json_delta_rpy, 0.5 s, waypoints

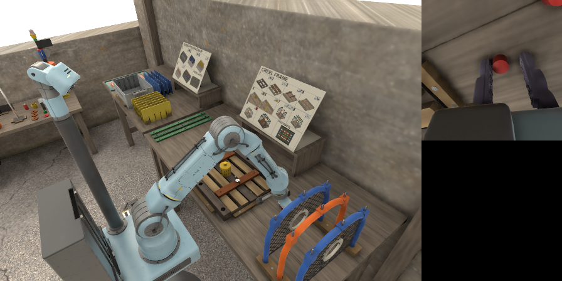R 597 -135 14, 21 -3 -98, -17 -99 0, 32. Base. Camera -10 -622 950, 39 70 -60, 84 -54 -8

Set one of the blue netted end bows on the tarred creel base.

{"arm": {"position": {"x": -0.5, "y": 0.8, "z": 28.2}, "rotation": {"roll": 0.2, "pitch": 0.2, "yaw": 0.0}}}
